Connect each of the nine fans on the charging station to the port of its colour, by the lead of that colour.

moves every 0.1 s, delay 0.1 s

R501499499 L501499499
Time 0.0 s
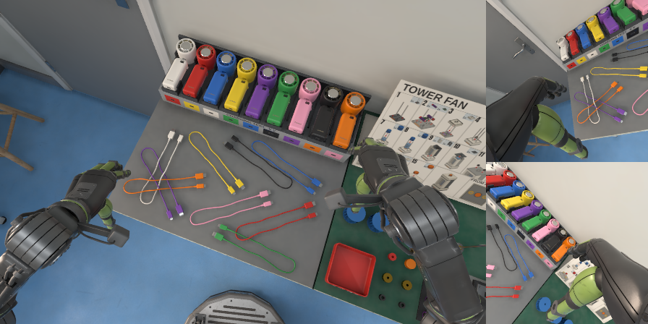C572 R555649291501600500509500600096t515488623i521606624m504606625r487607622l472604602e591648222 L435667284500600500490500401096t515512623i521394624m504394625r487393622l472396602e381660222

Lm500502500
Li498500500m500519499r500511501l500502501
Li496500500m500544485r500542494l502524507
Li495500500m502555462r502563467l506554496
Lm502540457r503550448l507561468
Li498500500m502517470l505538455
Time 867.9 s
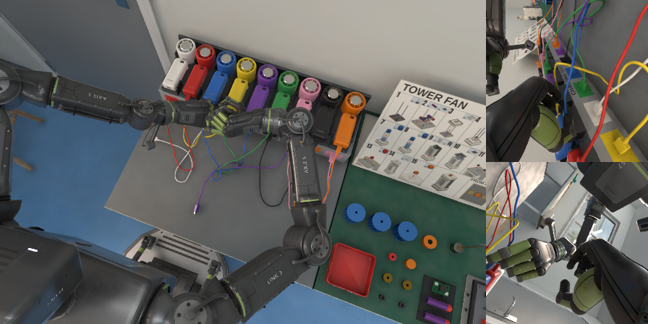C572 R481682348426504567433500426010t517529606i518565608m507543574r490540566l478539560e538691262 L474714363530564571408498540002t518465606i518442609m507455562r490458556l478459551e373643338

L497500501504500495500
L497500502504499495500
L498499502
L500498501t502485492i503515490r499499500
R500499499
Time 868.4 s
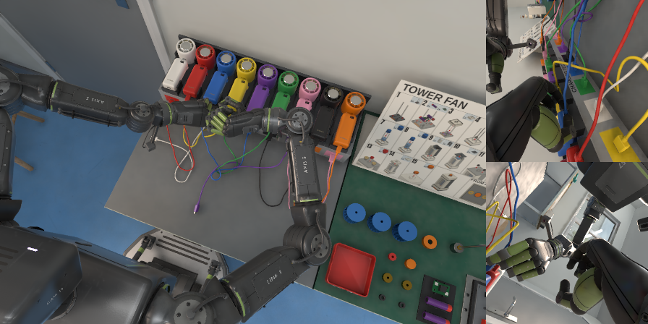C572 R480683348426504567433500426010t517529606i518565608m507543574r490540566l478539560e538691262 L474714364532559574408502539002t518465606i518442609m507455562r490458556l478459551e369650339

L500499501
L500499501
hold
hold
L500499501
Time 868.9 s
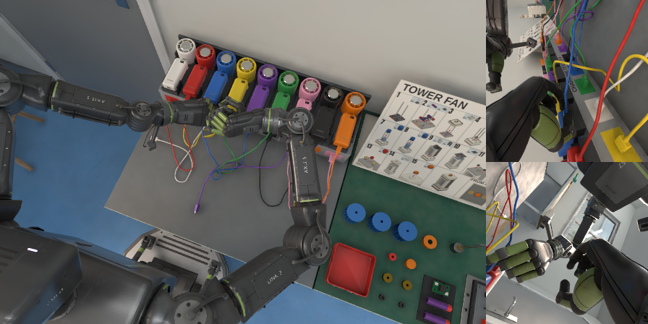C572 R481683348426504567433500426010t517529606i518565608m507543574r490540566l478539560e538691262 L474714364532559574408502539001t518465606i520442609m507455562r489457556l478459551e369650339

L499499501
L499499501
L499499502
L500499502
L500499502
hold
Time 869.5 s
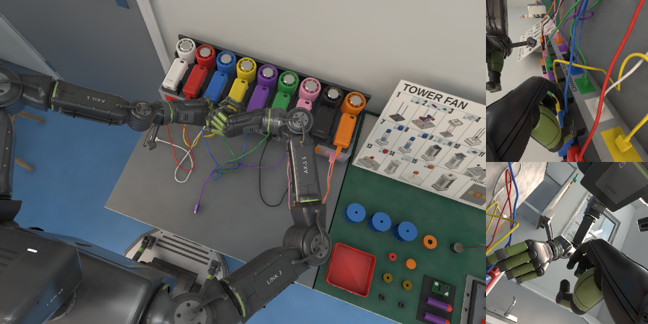C572 R481683348426504567433500426010t517529606i518565608m507543574r490540566l478539560e538691262 L474714365533559574408502539001t518465606i520442608m507455562r489457556l478459551e369650339

hold
L499499502
L499499503t504480488i503521485
L499499504500500499500t504478486i503522483
L499499506t504477485i504523483
L499499507500500499500
L499499508
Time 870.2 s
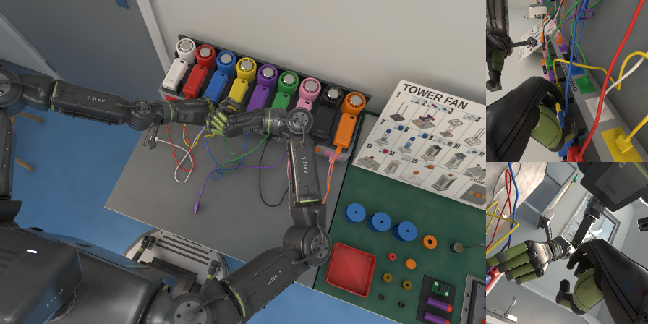C572 R481683348426504567433500426010t517529606i518565608m507543574r490540566l478539560e538691263 L475714365534559573408503540002t520465606i519442608m507455562r489457556l478459551e369651339

L499498509501499501500
L499498509
L499499510501498499500
L498500507500499499500
hold
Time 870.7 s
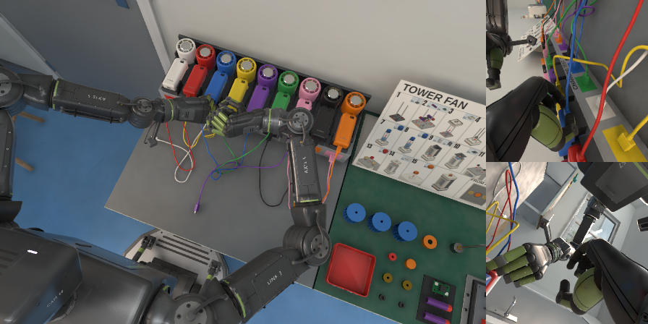C572 R481683348426504567433500426010t517529606i518565608m507543574r490540566l478539560e538691263 L475715367533559573408503540001t522465606i518441608m507455562r489457556l478459551e369651339

L498497504501499501500
hold
hold
hold
hold
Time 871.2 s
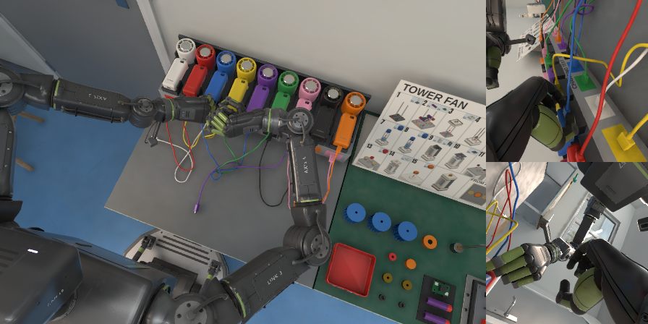C572 R481683348426504567433500426010t517529606i518565608m507543574r490540566l478539560e538691263 L475714367533559574408501540001t522464606i518442608m507455562r489457556l478459551e370650339

Lt499477485
hold
hold
L499499502498501504500
L500499501495502509500
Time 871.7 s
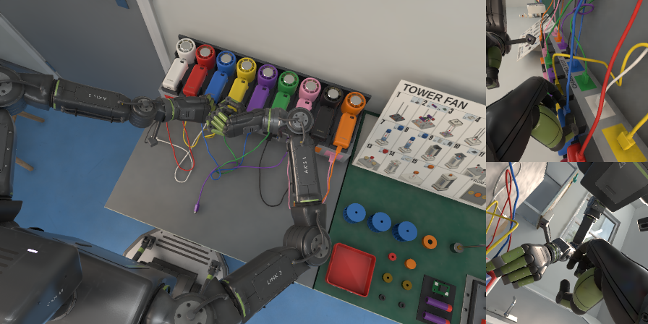C572 R481683348426504567433500426010t517529606i518565608m507543574r490540566l478539560e538691263 L475714367532560573408501540001t521465607i518441608m507455562r489457556l478459551e372647338

L500497500494503510500
L500496499495503510500
L500497499498502510500t499480487
L500497500501501508500
L499498500500500501500
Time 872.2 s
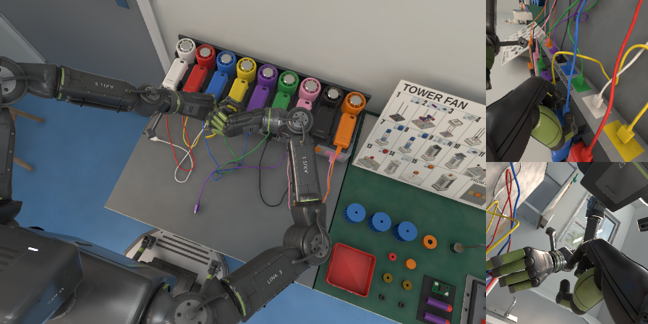C572 R481683348426504567433500426010t517529606i518565608m507543574r490540566l478539560e538691262 L475714367523570568411487544000t521463605i518442608m507455562r489457556l478459551e386628331

L498499501498499495500
L498499502497499493500
L498499502498499493500
L499499501500500498500
L500498502502500504500
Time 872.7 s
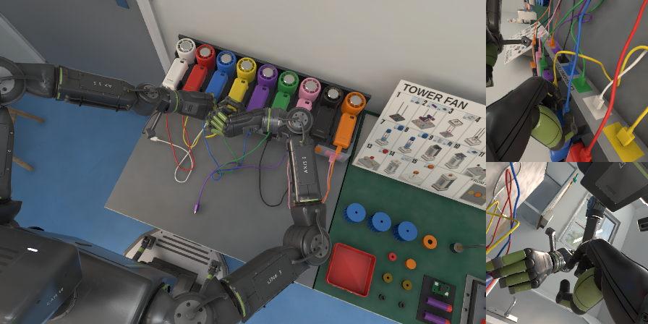C572 R481683348426504567433500426010t517529606i518565608m507543574r490540566l478539560e538691262 L475715367528570566410496543000t520462605i518442608m507455562r489457556l478459551e380635335

L500498502502500504500
Lt499481488i506523482
hold
hold
R496505492500505497500i500499500
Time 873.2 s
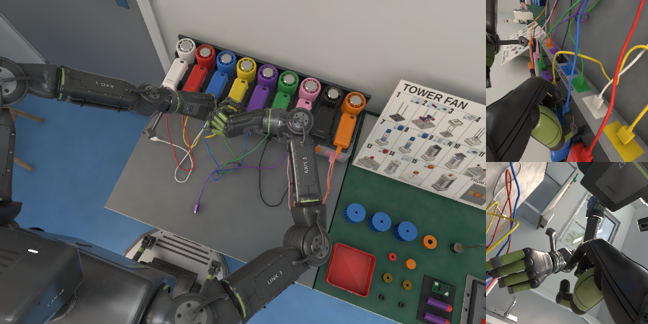C572 R481683348426504567433500426010t517529606i518565608m507543574r490540566l478539560e538691262 L475715367525570567411491544000t520462605i518442608m507455562r489457556l478459551e383632333

R494512483500511493500
R492519475500517489500t500503499i500497499m500500499r500500499l501500499
R489523472501520486500t500501500i500499500m499500500r501500500l501500500
R486526479500521485500t500503499i500497499r500500499l500500499
R483527490499521486500t500500501i500500501m500500501r500500501l500500501
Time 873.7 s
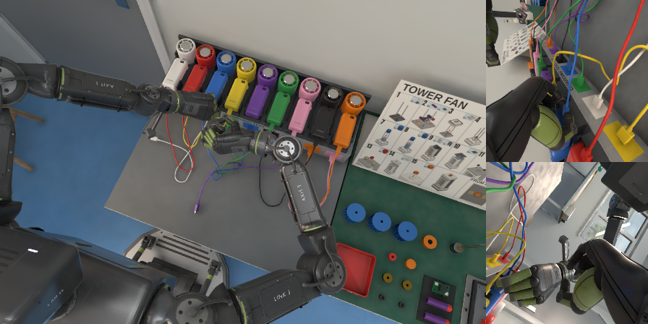C572 R478691339446513583418513444007t517531606i518563607m506543574r490540566l479539559e547691245 L475715367525570567411491544000t520462605i518442608m507455562r489457556l478459551e383632333

R484522500499517489500t500502499i500497499m500500499r499500500l500500499
R486517505499513491500t500500501i500500501m500500501r500500501l501500500
R488514507499512492500
R487514507499511493500i500501500m500500501 Lt498481489i506524481
R487516509499510493500
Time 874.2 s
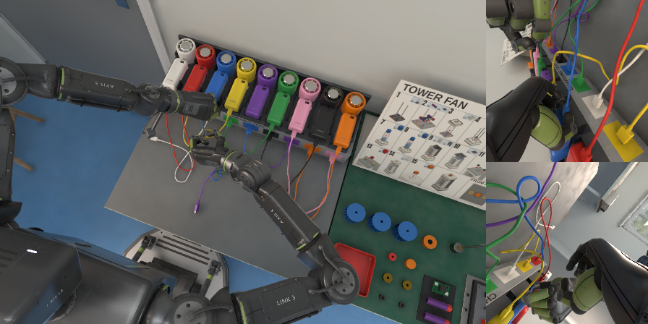C572 R471704340480523595409531473006t517532607i518562608m506543574r490540566l479539559e549682245 L475715367525570567411491544000t520462605i518442608m507455562r489457556l478459551e383632333

R488519512499511492500
R493516514499509495500
R499511514500505498500
R502509512
R502508509t500502499i500498500
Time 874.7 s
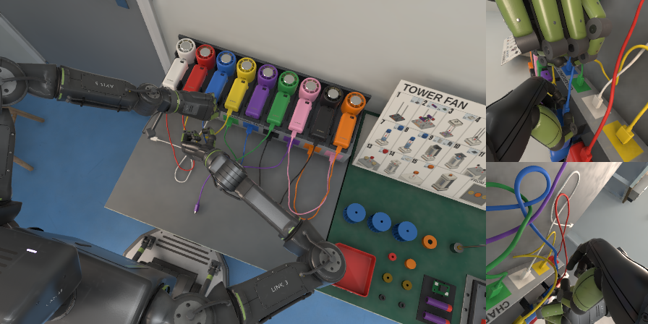C572 R468713347495525597409539485006t517532607i518563608m506543574r490540566l479539559e544690252 L475715367525570567411491544000t520463605i518442608m507455562r489457556l478459551e383632333

R501506506t500505499i500495500
Rt500505500
Ri501495500
Ri501495500
Rt500501500i501495500
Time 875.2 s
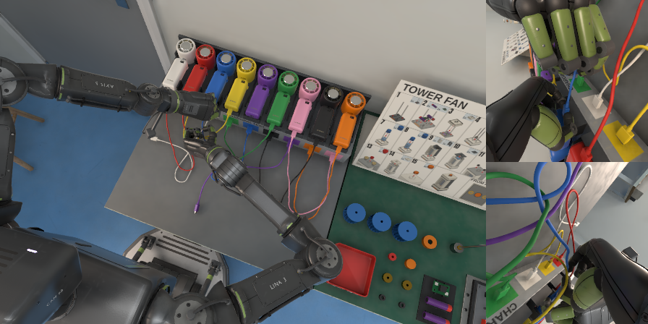C572 R469715349495525597409539485000t517537607i519557608m506543574r490540566l479539559e544690253 L475715367525570567411491544000t520463605i518442608m507455562r489457556l478459551e383632333

Rt500496500i500495500
Ri500495500
Ri500495499 Lt497481489i506524480
Rt500500499i500498499
Rt501505498i501497498m500501499r500500499
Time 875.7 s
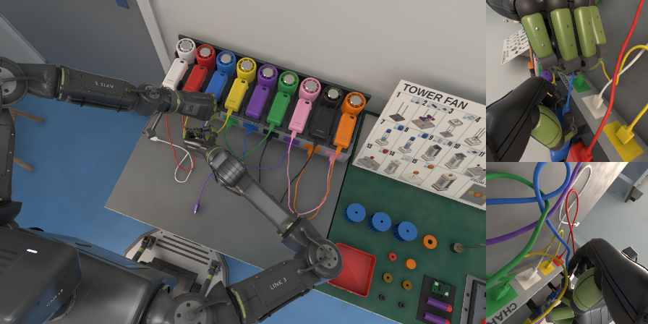C572 R469715349495525597409539485000t517533607i519550608m506543574r490540566l479539559e544690253 L475715367525570567411491544000t519463605i518442608m507455562r489457556l478459551e383632333

Rt501508497i501495496m500500497r500500497l500500498
Rt501510496i502493495m500500497
Ri502492495m500500497r500500497l500500497
Rm500500497r500500497
Rt501509496m500500497r500500497l501500498
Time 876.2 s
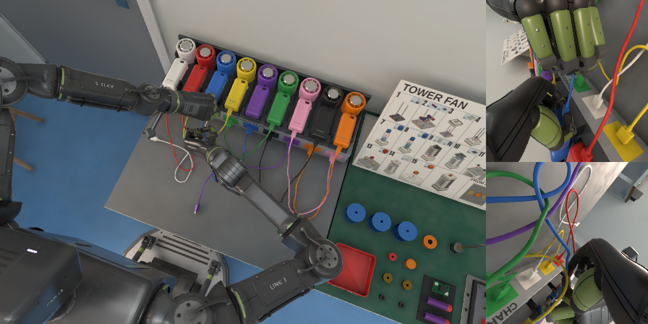C572 R469715349495525597409539485000t518536606i519549607m506543571r490540563l479539557e544690253 L475715367525570567411491544000t519463605i518442608m507455562r489457556l478459551e383632333

Rm500500497r500500497l501501498
Rm500500497r500500497l500501498
R497498500m500500497l500500498 Lt498482490
R495496501m500500497r500501497l500500498 L500499501t499484492i505522482
R496496501m500500497l500501498 Lt498492497i502512493
R498498501m500501498 Lt500501500i500500501
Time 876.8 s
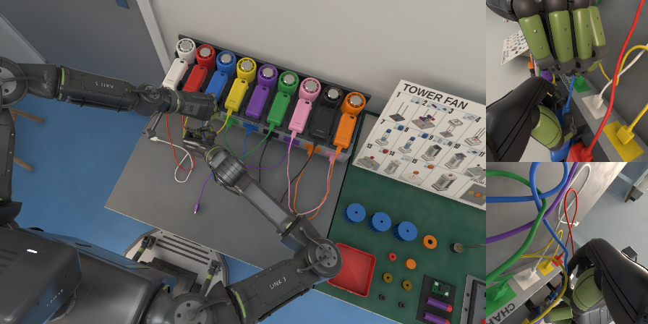C572 R468714349495525597409539485000t518536606i519550607m506544565r491540558l479540553e543690254 L475715367525570567411491544000t519463605i518442608m507455562r489457556l478459551e383632333

Rr499501499l500501499 Lt500502500i500498500
Rm500501499l500501499 Lt500503501i499496500
Rr499502499 L499499501i500497499
hold
Lt500500499
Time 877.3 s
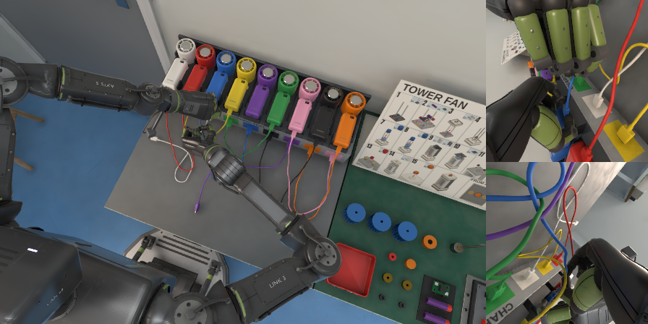C572 R468714350495525597409539485000t518536606i519550607m506545563r490542556l478542551e543690254 L475715368525570567410491544005t519467606i518438608m507455562r489457556l478459551e383632333

hold
L498499496500498499500t500500499
L496499492499495496500
L495500489498494495500
L494500489498494495500
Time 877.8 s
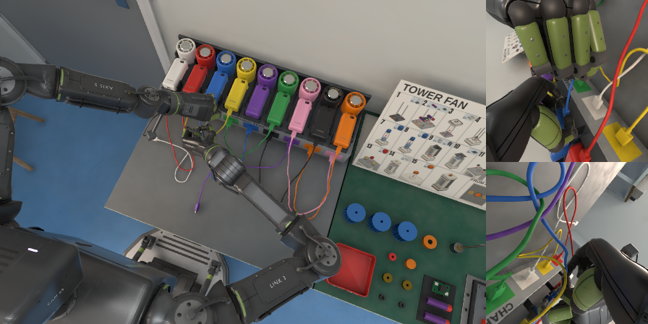C572 R468714349495525597409539485000t518536606i519550607m506545563r490543556l478542551e543690254 L474715366525570567408495539006t519467605i518438608m507455562r489457556l478459551e378636335

L496499493499496497500
Li500499500m500500501r500500501l500500501
L499499499t499500501m500501505r500502503l500500503
Lt499501501m500501506r501503504l500501503
L499499499500500499500i500501500m500500506r500502507l501502505
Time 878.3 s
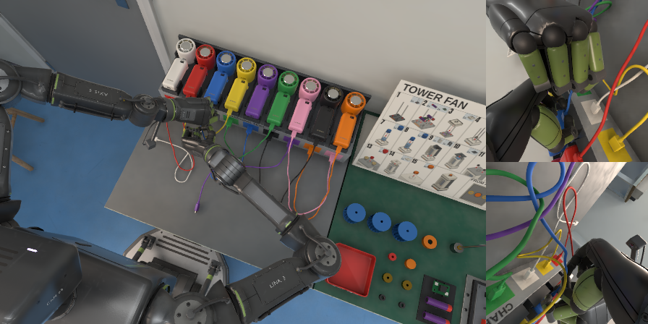C572 R468714350495525597409539485000t518536606i519550607m506545563r490543556l478542551e543690254 L473715363524570567406498535006t519467606i518437608m507456566r490458558l478459553e375639336

L498498497500502498500m499500506l501501503
L497498495499506497500t499500500m499500505r500500504l500500503
L498498496499506497500m500501504r500500502l500500502
Lm500500502r500500502
L499499499m500500501
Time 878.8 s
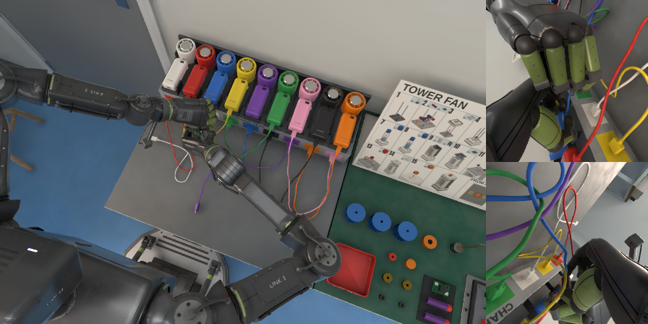C572 R468714350495525597409539485000t518536606i519550607m506545563r490543556l478542551e543690254 L473715362531570565409502541006t517468606i518437608m506457574r490460565l478460558e372641337

Lt500498501i500503500l501501501
Lt500496501i500505500
Lt500496500i500505500
Li501506500
Li501506500
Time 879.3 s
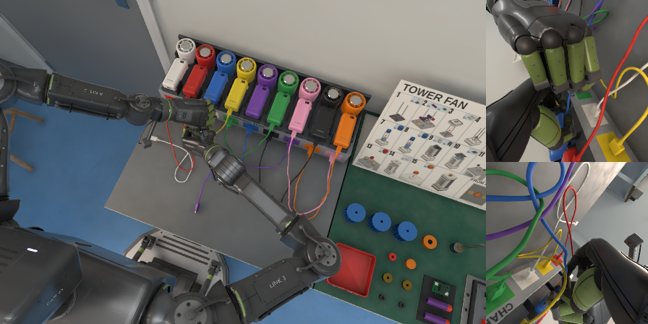C572 R468714350495525597409539485000t518536606i519550607m506545563r490543556l478542551e543690254 L473715362531570565409502541000t517464607i518443608m506457574r490460566l479461559e371641337

Lt500499500i501506499
Lt500502500i500501499
Lt501496497i501506496m500500498r500500498l500499499
Lt501491495i502509494m500500497r500500497l501500497
Lt501490495i502510494m500500497l501500497
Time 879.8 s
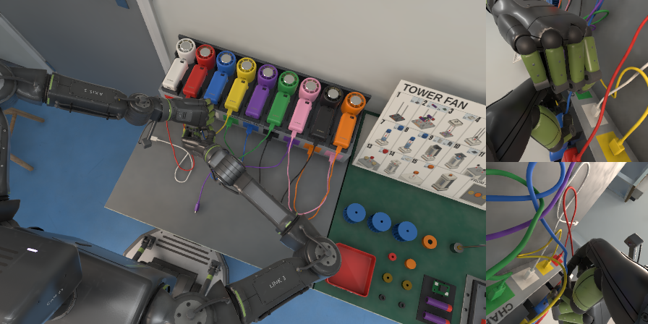C572 R468714350495525597409539485000t518536606i519550607m506545563r490543556l478542551e543690254 L473715362531570565409502541000t518463605i520448607m506456572r490460565l479461558e371641337

Lt501493497i501507496m500500497r500500497l501500497
Lt501494498i500506497m500500497r500500497
Lt500496498i500505498m500500497r500500497l500500498
Lt500495498m500500497r500500497l500500498
Lm500500497l500499498
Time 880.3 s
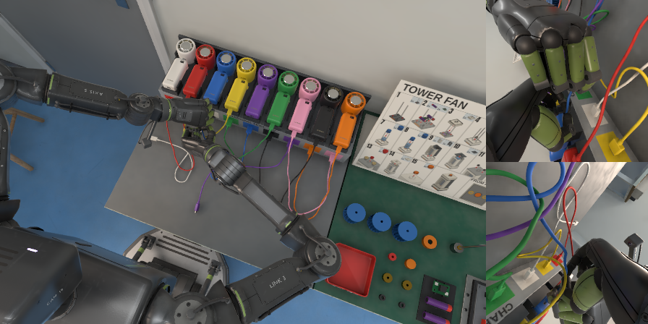C572 R468714350495525597409539485000t518536606i519550607m506545563r490543556l478542551e543690254 L473715362531570565409502541000t518463606i520448608m506456567r490460560l479461554e371641337

Lm500500497r500499497l500499498
hold
Rt500507497i501496497m500500502r500499502l500499501 Li501506497m500499498r500499498l500499499
Rt500501499i500504499m500500505r500499503l501499502
Rt500498500i499510500m500497508r500498508l501498507
Rt500496501i499510501m500499508r500499505l500498505 Lm500499499r500499499l500499499
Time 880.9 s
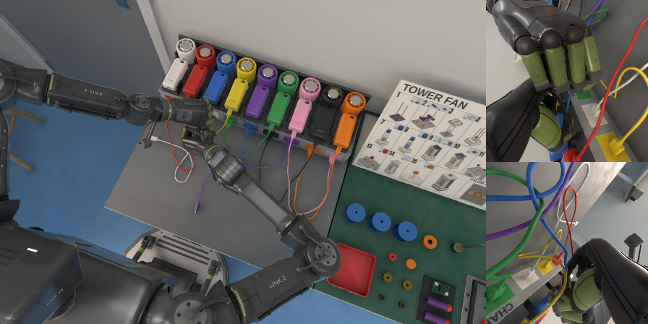C572 R468714350495525597409539485000t518537606i519554607m506544568r490541560l479540554e543690254 L473715362531570565409502541000t518463606i520448608m506455564r490459557l478459552e371641337

Rt500496501i499508501l500499503
Ri499503500m500501503r500500502l500500502 Lt500494497r500499499
Rm500500502 Lr499498499
R499497498t499498500i499501500r500500502 Li500506496
R499492492t499498500i500501500r500500502l501500501 Lt500493497
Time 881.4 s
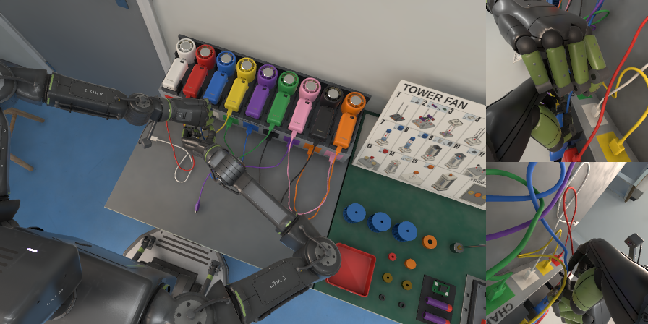C572 R468714349495525597409539485004t518533606i518562607m507543574r490540565l478539558e543690254 L473715362531570565409502541000t518463606i520448608m506455563r490457556l478458551e371641337

R500487485500499500500t499497500i500502500e508490492 Lt501493497i501507496
R504482481500494503500t500498500i500501500 Lt501494498i501506497
R508478481501490506500i499501500
R510479484502490508500i500501500
R510482489501490508500e507493482
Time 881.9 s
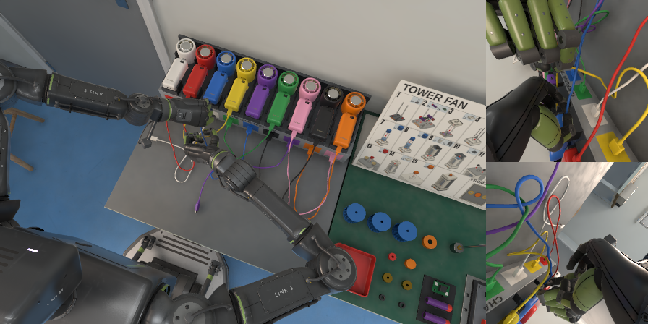C572 R470705340482523596409532475008t517530606i518563608m507543574r490540566l479539559e550680245 L473715362531570565409502541000t517463606i519448608m506455563r490457556l478458551e371641337

R509485493501490507500e501510485
R508486493501489507500e498518487
R509485493502489508500t500499500i499501500e496520490
R512479497502484511500e494520499 L500498500499497499500
R515473503501479514500t500499500i500501500e490519514 L501498499498494499500
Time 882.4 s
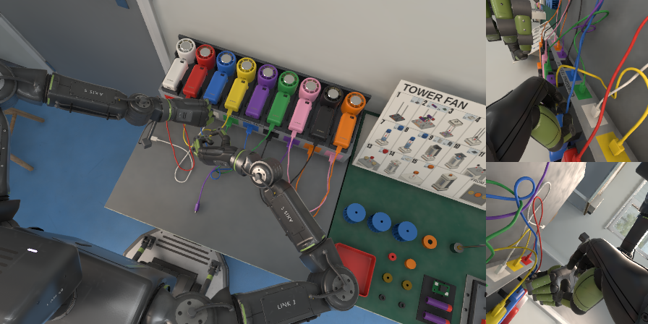C572 R476696337457517589413518455009t517530606i518565608m507543574r490540566l479539559e549688239 L473714362530570565408503539000t517463606i519448608m506455563r490457556l478458551e371642337

R514471516501477515500e485513535 L501499499498494499500
R511473527500479513500e479506551 L501499499498494499500e505500499
R506478527499483510500 L500499499498493499500
R502485521499488507500 L500498499499494499500
R500491511500494503500
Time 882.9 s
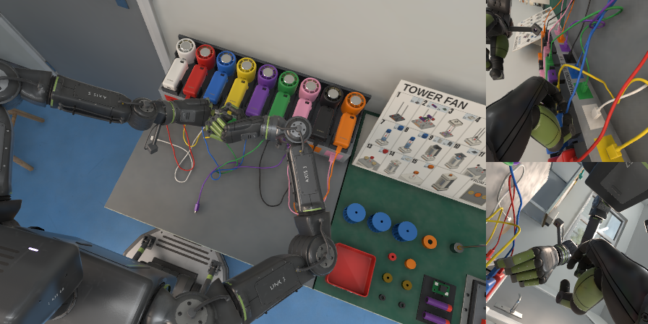C572 R481683348427504568432500427010t517529606i518565608m507543574r490540566l479539559e539691261 L474715361523572566404506528000t517463606i519448608m506455563r490457556l478458551e373642337

hold
hold
hold
L499499500499501496500
L499499501498501493500
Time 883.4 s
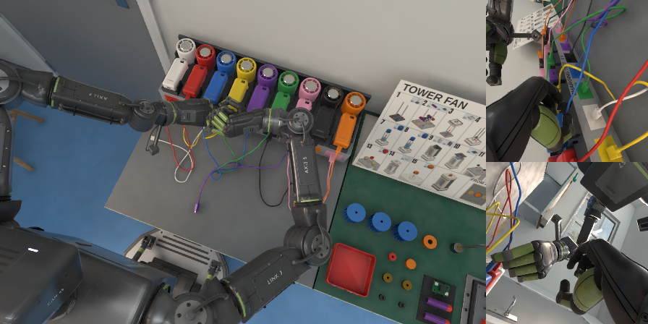C572 R481683348426503567433500426010t517529606i518565608m507543574r490540566l479539559e539691262 L474714361525572565404508528000t517463606i519448608m506455563r490457556l478458551e372644338

L499499501499501495500
L499499501500501497500
L499499501499500496500t501493497i502507496
L499499502498500494500t501492496i502508495
L499499502500500499500t501490495i501509494
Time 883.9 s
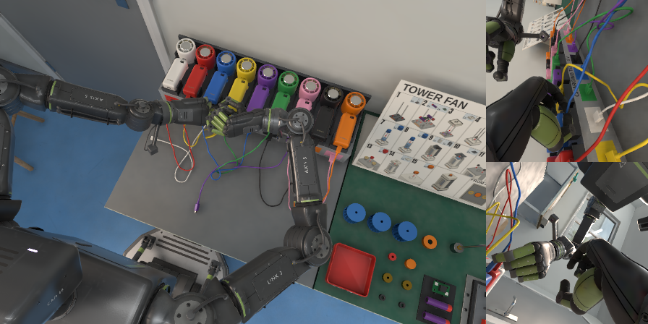C572 R481683348426504568432500426010t517529606i518565608m507543574r490540566l479539559e539691262 L474714361532571563406518528000t518463606i522449608m506455563r490457556l478458551e367652339

L500499502502500505500t501489495i499509494
L502499501503500508500t501489494i498510494
L501499501503500508500t501488494i500511493
L500498502501500502500i502511493
L499498503499500496500
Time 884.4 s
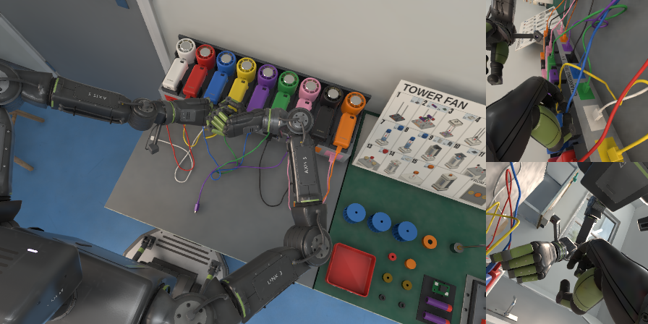C572 R481683348426503568432500426010t517529606i518565608m507543574r490540566l479539559e539691262 L475714362526571565405507529000t518463606i520448607m506455563r490457556l478458551e372644338

L497499504499499495500
L498499504
L499499503500500500500
hold
hold
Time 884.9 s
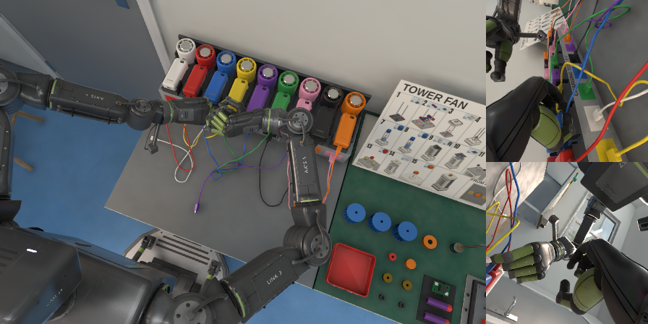C572 R481683348426504568432500426010t517529606i518565608m507543574r490540566l479539559e539691262 L474714362529571564405512529000t518463606i519448607m506455563r490457556l478458551e370648338

hold
L500499502502500503500
L501499502503500507500
L501498503503499507500
L500498504502499505500
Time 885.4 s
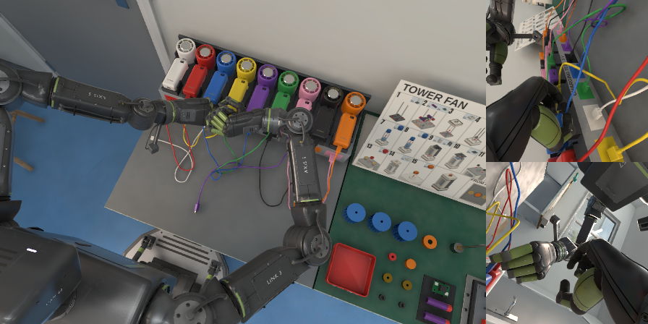C572 R481683348426504568432500426010t517529606i518565608m507543574r490540566l479539559e539691262 L474715362524571566404505529000t518463605i519448607m506455563r490457556l478458551e374642337

L499499505501500501500
L499498506499500497500
L499498507499500496500
L499498508499499496500
L500499508500499499500
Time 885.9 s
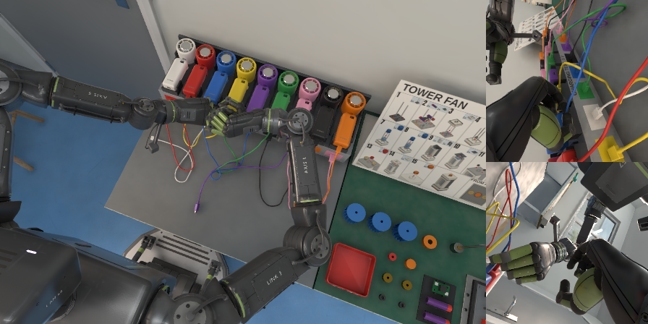C572 R481683348426504568432500426010t517529606i518565608m507543574r490540566l479539559e539691262 L474715362526572565405508529000t518463605i519449607m506455563r490457556l478458551e372645338

L500499509502499503500
L500498510503500504500
L500497511502500504500
L500498510501499501500
L500498510500499498500
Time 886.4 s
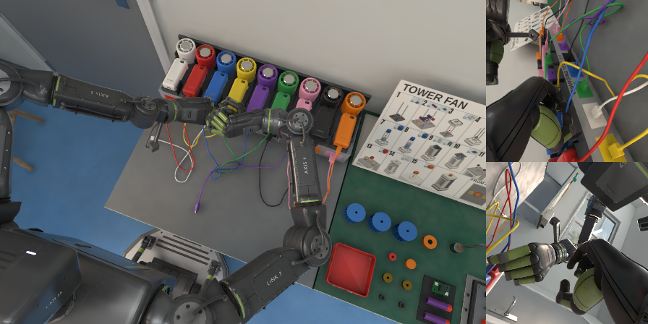C572 R481683348426503568432500426010t517529606i518565608m507543574r490540566l479539559e538691263 L475714363523572566405504530000t518463604i520449606m506455563r490457556l478458551e375641337

L499499510500499498500
hold
hold
L500500508503499501500e505497499
L500500508505499502500
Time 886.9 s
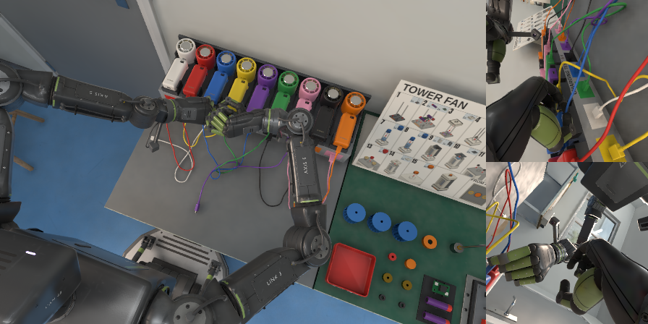C572 R481683348426503568432500426010t517529606i518565608m507543574r490540566l479539559e539691262 L475715363524571566405505529000t518463604i520449606m506455563r490457556l478458551e375642337

L500500508506499503500
L500500509505499503500
L500499510502499499500
L500498511500499496500
L500498513501499499500
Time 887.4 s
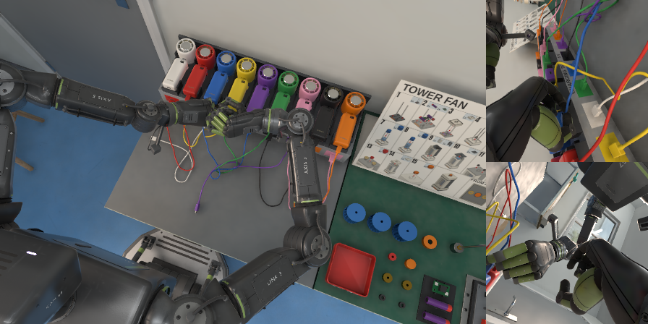C572 R481683348426503568432500426010t517529606i518565608m507543574r490540566l479539559e539691263 L475715363524568570405503530000t518463604i520449606m506455563r490457556l478458551e375644338

L500498514502499503500
L500497514501499501500
L501498512499499497500
L500498512500499498500
L499498513502499501500
